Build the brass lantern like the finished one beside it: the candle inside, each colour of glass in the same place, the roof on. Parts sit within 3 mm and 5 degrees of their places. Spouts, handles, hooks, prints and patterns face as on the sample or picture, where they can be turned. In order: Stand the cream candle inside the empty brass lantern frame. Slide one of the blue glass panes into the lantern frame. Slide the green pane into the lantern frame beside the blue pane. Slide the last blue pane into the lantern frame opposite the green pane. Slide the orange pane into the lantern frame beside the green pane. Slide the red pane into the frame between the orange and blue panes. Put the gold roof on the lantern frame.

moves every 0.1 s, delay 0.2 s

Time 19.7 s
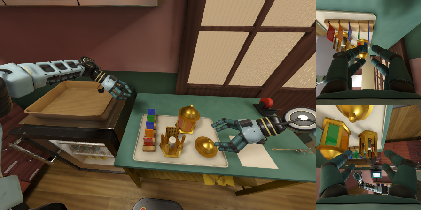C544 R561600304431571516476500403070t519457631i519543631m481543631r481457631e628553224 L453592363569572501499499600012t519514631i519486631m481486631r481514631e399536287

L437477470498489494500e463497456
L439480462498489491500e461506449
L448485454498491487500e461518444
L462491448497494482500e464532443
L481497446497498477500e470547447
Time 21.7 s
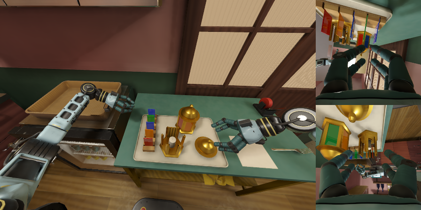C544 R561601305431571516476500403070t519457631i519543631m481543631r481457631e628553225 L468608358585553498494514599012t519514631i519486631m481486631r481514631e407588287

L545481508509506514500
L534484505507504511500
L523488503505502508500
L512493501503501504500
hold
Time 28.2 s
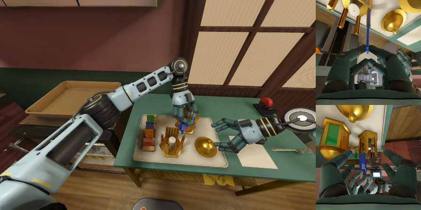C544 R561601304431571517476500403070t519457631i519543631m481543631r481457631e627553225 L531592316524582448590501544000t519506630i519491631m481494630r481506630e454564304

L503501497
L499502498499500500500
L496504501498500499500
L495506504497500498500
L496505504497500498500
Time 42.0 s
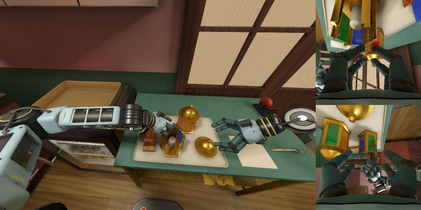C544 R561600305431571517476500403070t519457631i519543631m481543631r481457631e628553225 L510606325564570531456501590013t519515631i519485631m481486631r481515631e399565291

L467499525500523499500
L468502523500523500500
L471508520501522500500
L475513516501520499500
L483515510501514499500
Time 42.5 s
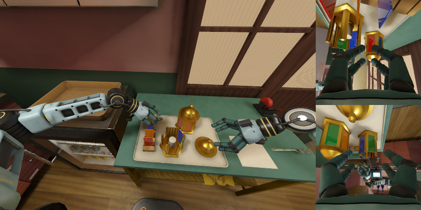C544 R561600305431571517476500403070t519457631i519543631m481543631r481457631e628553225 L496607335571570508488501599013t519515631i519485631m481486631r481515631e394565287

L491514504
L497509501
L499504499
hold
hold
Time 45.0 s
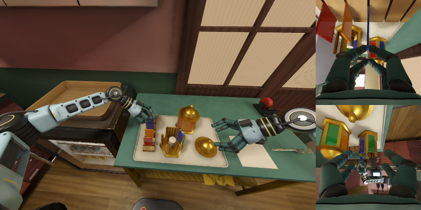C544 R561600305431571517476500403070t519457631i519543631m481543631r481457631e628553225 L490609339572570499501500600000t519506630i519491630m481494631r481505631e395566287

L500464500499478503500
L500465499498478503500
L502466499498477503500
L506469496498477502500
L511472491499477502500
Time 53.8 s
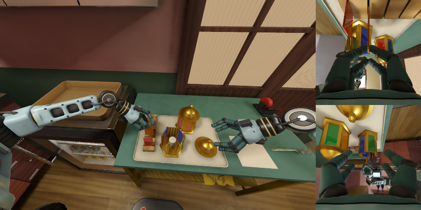C544 R561601305431571517476500403070t519457631i519543631m481543631r481457631e628553225 L490603326571570498504499600000t519507630i519492630m481495630r481506630e389561282

L509457490499501496500
L517470483499501496500
L529484474500501496500
L538493468500501495500
L542498464500501495500
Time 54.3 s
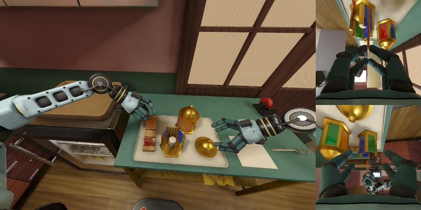C544 R561601305431571517476500403070t519457631i519543631m481543631r481457631e628553225 L495587322575566497505500600000t519507630i519492630m481495630r481506630e390556283

L541499465499501495500
L535499469499501495500e514497515
L529501473e512494512
L524503478500500497500e512496511
L520506481
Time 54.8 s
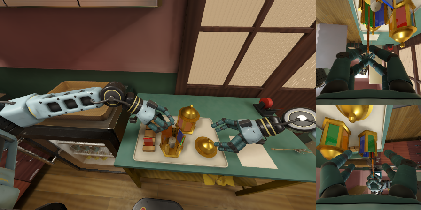C544 R561601305431571517476500403070t519457631i519543631m481543631r481457631e628553225 L512586308579561495506500600000t519507630i519492630m481495630r481506630e395555288

L514508486
L509509491500500499500
hold
hold
hold
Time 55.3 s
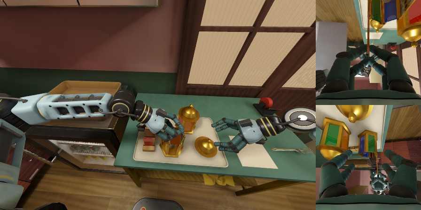C544 R561600305431571517476500403070t519457631i519543631m481543631r481457631e628553225 L518589303580560495506500600000t519507630i519492630m481495630r481506630e399555292

hold
L499504499
L498507498500501500500
L493507499
L489504499
L489501502
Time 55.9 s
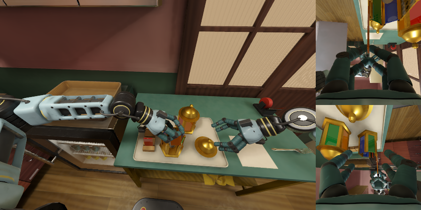C544 R561600305431571517476500403070t519457631i519543631m481543631r481457631e628553225 L518591303580560495506500600000t519507630i519492630m481495630r481506630e398556291

L492500504
L496501502
L499502499
L502505498501500502500
L506508497501500505500
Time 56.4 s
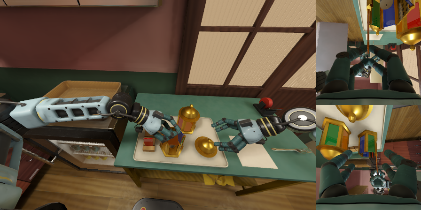C544 R561600305431571517476500403070t519457631i519543631m481543631r481457631e628553225 L515592304580560494507500600000t519507630i519492630m481495630r481506630e397557290

L510513498501500508500
L512518498501500511500
L511525498501500510500
L507531498501499508500
L503535498
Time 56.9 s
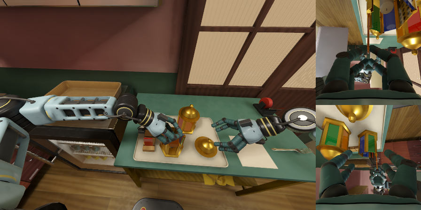C544 R561600305431571517476500403070t519457631i519543631m481543631r481457631e628553225 L519597304574567495507500600000t519507630i519492630m481495630r481506630e403555295

L500536498e508510504
L499532499
L499526499500500500500t500494498i500511495m500511495r500489495
L499519499t500498499i500504498m500504498r500496498
L499512499t500501500i500499500m500499500r500501500
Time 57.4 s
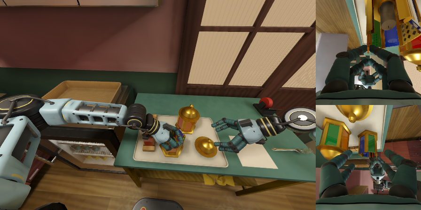C544 R561600305431571517476500403070t519457631i519543631m481543631r481457631e628553225 L520613303570571496506500600000t519507630i519492630m481495630r481506630e407560297

L499506499t500503500i500497500m500497500r500503500
Lt500504500i500496500m500496500r500504500
hold
L499500499m500495500r500504500
Lt500502500i500498500r500504500
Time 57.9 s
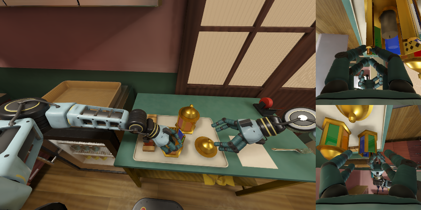C544 R561600305431571517476500403070t519457631i519543631m481543631r481457631e628553225 L520616303570571496506500600007t519511630i519488630m481491630r481510630e407561297

L499499499t500502501i500498501m500496501
L499494499r500503501
L498488499
L497480500t500501500m500499500
L493474501
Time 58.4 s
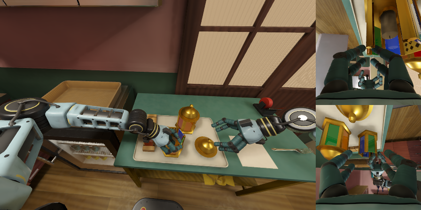C544 R561600305431571517476500403070t519457631i519543631m481543631r481457631e628553225 L520615303570571496506500600012t519514631i519486631m481486631r481513631e407561297

L483475505
L471481509500500501500
L457489513500499501500
L448495516
L446500517500499501500
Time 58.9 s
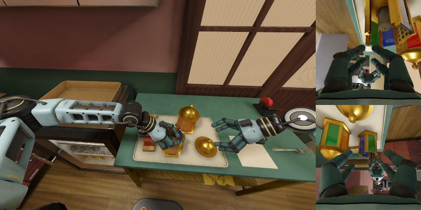C544 R561600305431570517476500403070t519457631i519543631m481543631r481457631e627553225 L513606306570571496506500600013t519515631i519486631m481486631r481514631e399557292

L448505517
L458510513
L469516510
L481516505
L491513503
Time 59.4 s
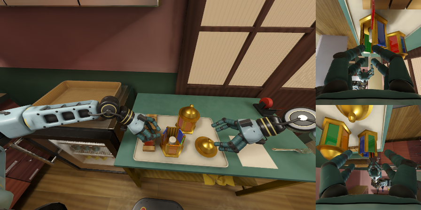C544 R561600305431571517476500403070t519457631i519543631m481543631r481457631e628553225 L493608313569572497505500600013t519515631i519486631m481486631r481514631e387559279

L496508500500499501500
L499504499
hold
hold
hold
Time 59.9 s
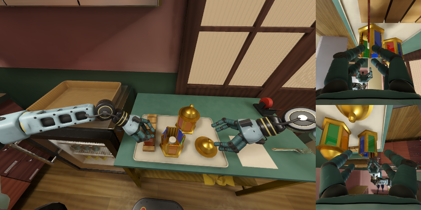C544 R561600305431571517476500403070t519457631i519543631m481543631r481457631e628553225 L489612314569572497504500600013t519515631i519486631m481486631r481514631e386561278

L499503499e502498502
L499508500
L500514500
L500518499t500495500i500505500m500505500r500494500
L500517499
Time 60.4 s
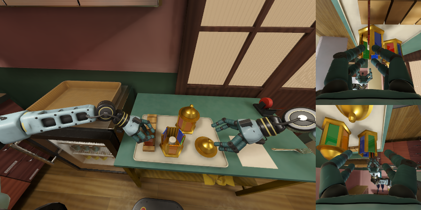C544 R561600305431571517476500403070t519457631i519543631m481543631r481457631e628553225 L489615314569573497504500600013t519515631i519486631m481486631r481514631e386561278

L499513499t500495500i500505500
L499507499501501499500t500495500i500505500m500505500r500494500
Lt500495500i500505500m500505500r500495500
L499500499500500500500t500499500i500501500m500505500
L500500499t500498499i500505498m500503499r500496498
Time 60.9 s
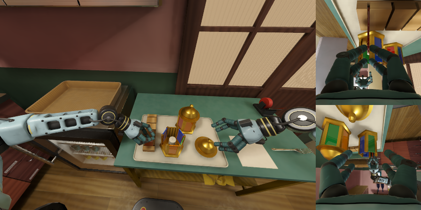C544 R561600305431571517476500403070t519457631i519543631m481543631r481457631e628553225 L489620314569572497505500600001t519508631i519491632m481492631r481507631e387563278

Lt500494497i500511495m500508496r500491495
L500499499t500490495i500517492m500514492r500485492
L499494499t500489495i500517492m500515492r500485492
L499486499t500489495r500485492
L499475499
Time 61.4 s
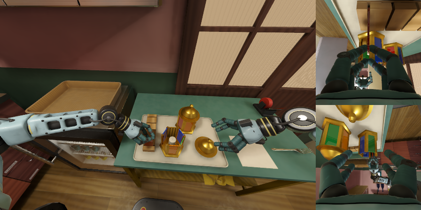C544 R561600305431571517476500403070t519457631i519543631m481543631r481457631e628553225 L489619314569572497504500600000t519507631i519493631m481494630r481505631e387562278

L500467499500502499500
L500464499500508499500
L499466499499515498500
L499468499498520497500
L499469499498523497500
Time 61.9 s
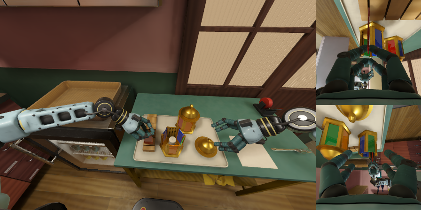C544 R561600305431571517476500403070t519457631i519543631m481543631r481457631e628553225 L489607314569572492512500599000t519507631i519493631m481494630r481505631e386559279

L500470499498524497500
L500470499498524497500
L501470499498523496500e519494520
L503471498498523496500e521492521
L508475497498523497500
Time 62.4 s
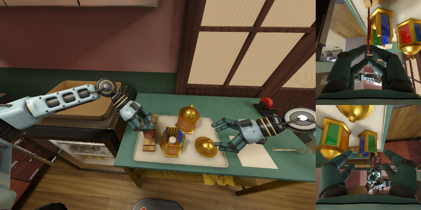C544 R561600305431571517476500403070t519457631i519543631m481543631r481457631e628553225 L489594313565568466545502589000t519507631i519493631m481494630r481505631e392558286

L515480496498523497500
L521487496498523497500
L525493495498523497500
L526498495498523497500
L527500494498522497500
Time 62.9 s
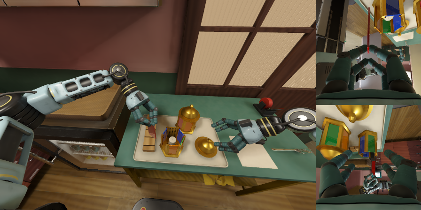C544 R561600305431571517476500403070t519457631i519543631m481543631r481457631e628553225 L495586312552564443573502569000t519507631i519493631m481494630r481505631e406556296

L527503494499520497500
L526505494499516498500
L519508495500511499500
L511509497
L504507498
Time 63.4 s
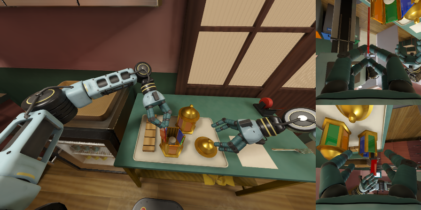C544 R561601304431571517476500403070t519457631i519543631m481543631r481457631e627553224 L506587309536561429589501546000t519507631i519493631m481494630r481505631e424558304

hold
hold
hold
hold
L499503499
L497507500500501500500
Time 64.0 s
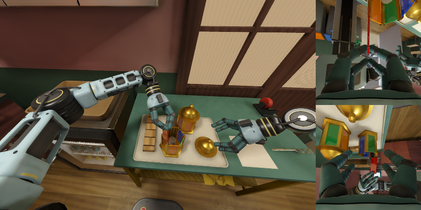C544 R561600304431571517476500403070t519457631i519543631m481543631r481457631e628553225 L508589309535561429590500544000t519507631i519493631m481494630r481505631e426559304

L495507503
L494503507
L497500508500500500500
L500500507
L500501504
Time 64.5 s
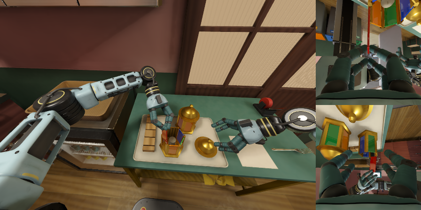C544 R561600304431571517476500403070t519457631i519543631m481543631r481457631e628553224 L507591311534561429590500544000t519507631i519493631m481494630r481505631e426560304

L498502500
L499505496502500501500
L501508492504500502500
L503513489507500503500
L504518487510500504500i500517491
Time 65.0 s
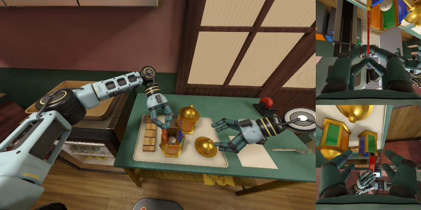C544 R561600304431571517476500403070t519457631i519543631m481543631r481457631e628553224 L507593311533563430590501543000t519507631i519493631m481494630r481505631e427560304

L503525489510500504500
L502531492507500504500
L501535495504500502500
L500536498
L499532499
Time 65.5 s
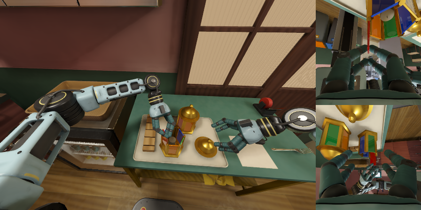C544 R561600305431571517476500403070t519457631i519543631m481543631r481457631e628553225 L509605308530572437590501543000t519507631i519493631m481494630r481505631e426562304

L499527499t500492497i500513494m500511495r500488495
L499519499t500497499i500504498m500504498r500496498
L499512499t500501500i500499500m500499500r500501500
L499506499t500503500i500497500m500497500r500503500
Lt500505500i500495500m500495500r500505500
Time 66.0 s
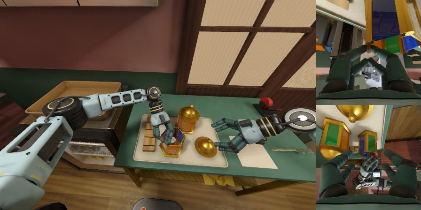C544 R561600304431571517476500403070t519457631i519543631m481543631r481457631e628553224 L509616308529572437590501543001t519508631i519491631m481493631r481506631e427567304

Lt500507500i500494500m500494500r500507500
Lt500504500
Li500498500m500496500
Lr500502500
L498494499
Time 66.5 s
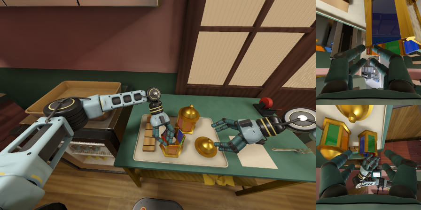C544 R561600305431571517476500403070t519457631i519543631m481543631r481457631e628553225 L509616308530572437590501543013t519515631i519485632m481487631r481513631e427567304

L498488499t500505500i500495499m500494500r500506500e499492501
L497478497500497500500t500516500i500484499m500484500r500517500e492486500
L494472494500494500500e484484498
L484471487500489500500i500488500e468488492
R499499500t500507500i500494500m500493500r500506500 L475475480500484500500e452489484
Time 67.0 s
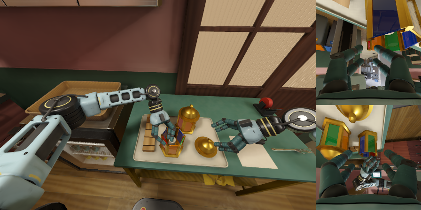C544 R561600304431571516477500403070t519457631i519543631m481543631r481457631e627553224 L508610307531572439589501546036t519527631i519475631m481475631r481525631e424563304

R500500505500502500500t500513500i500488500m500487500r500512500 L467482474500481500500
R502504512500505500500r500512500 L463487470499479500500
R505512521500512500500t500512500i500488500m500488500r500512500 L462490469499478500500
R507523526500517500500t500510500i500488500m500489500r500512500 L463492469499479500500
R506532522501519500500t500503500i500495499m500496500r500504499 L467493471499481500500
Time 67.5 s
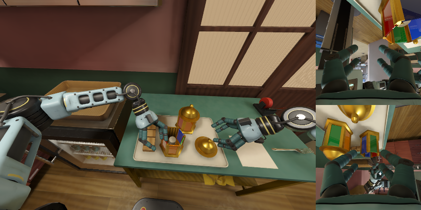C544 R562602309432570520471499404046t519470631i519532631m481531631r481469631e628554226 L496602298547573450572500569045t519531631i519469631m481470631r481531631e401559293

R504536514501518499500t500507499i500489498m500489498r500511498 L471494474499485500500
R503530507501513499500t500501500i500497500m500498500r500503500 L479496481499490500500
R501521502t500506499i500491498m500492498r500509498 L485497487
R500512500t500499501i500501501m500502501r500499501 L492499493
Rt500504499i500494499m500494499r500506499
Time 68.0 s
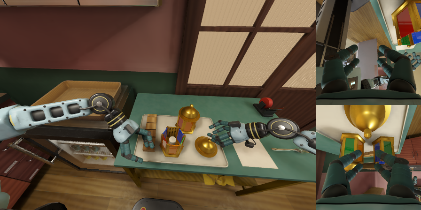C544 R564614316438570535451500413027t519478630i519521630m481521630r481479630e628556229 L485600288557572461556500583045t519531631i519469631m481470631r481531631e385557277

Rt500499501i500502501m500502501r500497501 L499500498500500500500
Rr500498501
Rm500503501
Rt500499500
R500502499
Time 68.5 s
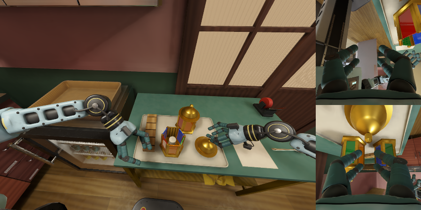C544 R564616316439571535451500413027t519478631i519521631m481521631r481479631e628557229 L484600287557572461556501583045t519531631i519469631m481470631r481531631e384557276

R500507500i500501500
R499515500
R499522500499500500500
R499524500
R500520499
R500513499
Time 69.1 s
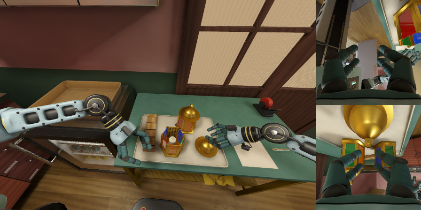C544 R564622316438571535451500413028t519478631i519522631m481522631r481478631e628559231 L484600287557572461556501583045t519531631i519469631m481470631r481531631e384557276

hold
hold
hold
Rt500505500i500495500m500495500r500505500
hold
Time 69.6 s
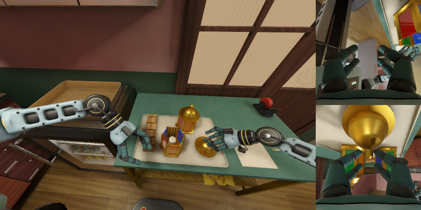C544 R564626316438571535451499413028t519478631i519522631m481522631r481478631e628560231 L484600287557572461556501583045t519531631i519469631m481470631r481531631e384557276

Rt500505500r500505500
Rt500505500i500495500m500495500r500505500
Rt500505500i500495500m500495500r500505500
Rt500505500i500498500r500505500
Rt500499500i500501500m500495500r500505500
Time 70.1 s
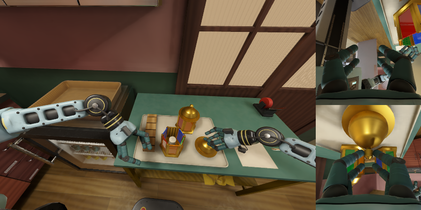C544 R564626316438571535451499413016t519484631i519517631m481515631r481485631e628560231 L484600287557572461556501583045t519531631i519469631m481470631r481531631e384557276

Rm500495500r500505500
Rr500505500
Rm500495500r500505500
Rm500495500r500505500
hold
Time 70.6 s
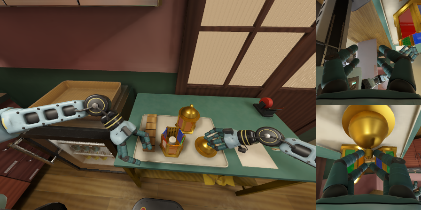C544 R564626316438571535451499413018t519484631i519518631m481509631r481492631e628560231 L484600287557572461556501583045t519531631i519469631m481470631r481531631e384557276

Rt500505498i500493497m500495497r500506497
Rt500513495i500481493m500485492r500517491
Rt500519492i500472487m500475485r500526484
Rt500519491i500471485m500474483r500527482
Ri500472486r500526483
Rm500475484
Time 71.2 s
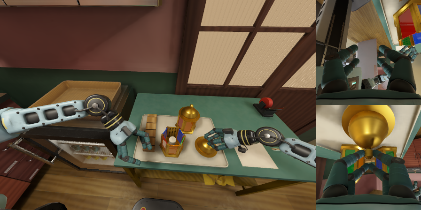C544 R564626316438571534451499413013t519486630i519515631m481506630r481496631e628560231 L484600287557572461556501583045t519531631i519469631m481470631r481531631e384557275

R500496499
R500490499
R500478499
R499464499
R500451499
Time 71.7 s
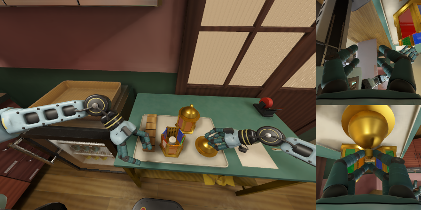C544 R564623316438571534451499413013t519487630i519516631m481506630r481496631e628559231 L484600287557572461556501583045t519531631i519469631m481470631r481531631e384557275

R499441499
R499439499
R498441498
R492451499
R482464499
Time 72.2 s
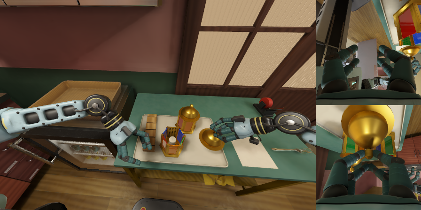C544 R564598316439571535450500413013t519487630i519516631m481506630r481496631e628554226 L484600287557572461556501583045t519531631i519469631m481470631r481531631e384557276

R467478500
R453489500
R442495500t500517493i500471485e498515538
R436497500501500501500e494515546
R437498499e491515548
